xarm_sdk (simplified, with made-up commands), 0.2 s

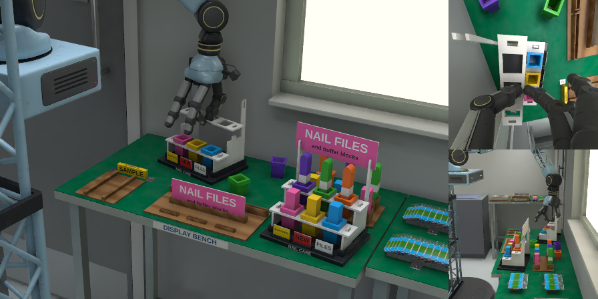R 707 -3 921, -6 1 -100, -98 17 6, 0, tips 0 -14 175, 30 94 176, 0 9 177, -30 106 172. Camera -756 -957 1605, 78 48 -41, 53 -85 2
arm.set_servo_cartesian([707.1, -3.0, 921.2, 176.7, -0.1, -99.9])
arm.set_gripper_position(0)
arm.move_thumb(0.0, -14.0, 174.9)
arm.move_index(30.3, 94.4, 176.0)
arm.move_middle(0.0, 9.3, 177.3)
arm.move_ring(-30.3, 105.9, 171.7)

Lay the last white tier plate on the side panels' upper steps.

arm.set_servo_cartesian([707.8, -2.9, 916.4, 177.3, 0.0, -99.9])
arm.move_thumb(0.0, -2.2, 170.0)
arm.move_index(30.3, 94.0, 176.2)
arm.move_middle(0.0, -10.0, 167.6)
arm.move_ring(-30.3, 107.9, 170.7)
